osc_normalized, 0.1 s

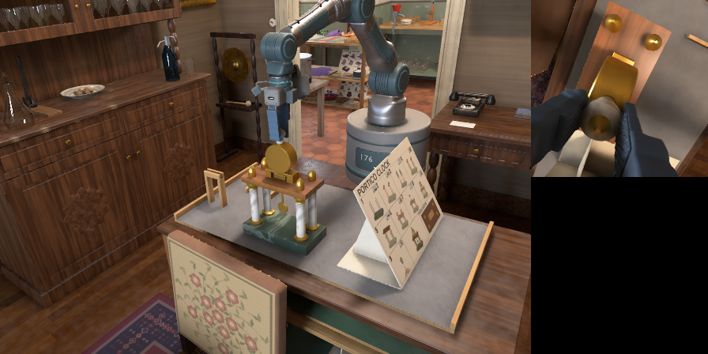R 680 -86 362, 1 0 -100, -99 -12 -1, 31. Base. Camera 1615 543 796, -71 -54 -45, -58 82 -6

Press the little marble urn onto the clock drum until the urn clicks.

[0.000, 0.000, 0.000, 0.000, 0.000, 0.000, 0.08, 0.000, 0.000, 0.000]
